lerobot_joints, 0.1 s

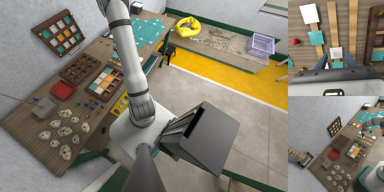R joints 32 37 100 0 43 -41, 529 -292 879, 0 0 -100, -16 99 0, 56. Torso joints 477. Base. Camera -38 104 1486, 26 -32 -91, -77 -63 0
{"j1.pos": 32.0, "j2.pos": 36.8, "j3.pos": 99.7, "j4.pos": 0.1, "j5.pos": 43.4, "j6.pos": -41.4, "grip.pos": 51, "t1.pos": 477.3, "forward.pos": 0.0, "left.pos": 0.0, "turn_left.pos": 0.0}

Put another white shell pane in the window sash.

{"j1.pos": 31.9, "j2.pos": 37.4, "j3.pos": 99.8, "j4.pos": 0.1, "j5.pos": 42.7, "j6.pos": -41.3, "grip.pos": 51, "t1.pos": 477.3, "forward.pos": -0.1, "left.pos": 0.0, "turn_left.pos": 0.0}
